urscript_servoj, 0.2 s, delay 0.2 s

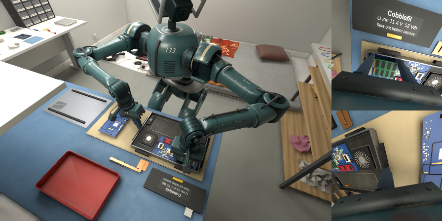R joints 90 12 -92 96 -84 70 -111, 392 86 36, -8 32 -94, 23 -92 -33, 0. L joints 89 72 -87 109 90 -92 51, 417 354 46, 0 0 -100, 25 -97 0, 67. Torso joints 250. Base. Camera 689 463 637, -55 -41 -73, -61 80 0
servoj([1.5713, 0.2147, -1.6124, 1.6810, -1.4582, 1.2148, -1.9450]) # right
rq_move(255) # right
servoj([1.5509, 1.2551, -1.5215, 1.8940, 1.5751, -1.6048, 0.8873]) # left
rq_move(100) # left
set_torso([0.250])
set_base([0.000, 0.000, 0.0000])

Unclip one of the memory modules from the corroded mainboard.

servoj([1.5646, 0.2054, -1.6108, 1.6783, -1.4602, 1.1993, -1.9446]) # right
rq_move(254) # right
servoj([1.5650, 1.2521, -1.5066, 1.9351, 1.5919, -1.6283, 0.9315]) # left
rq_move(123) # left
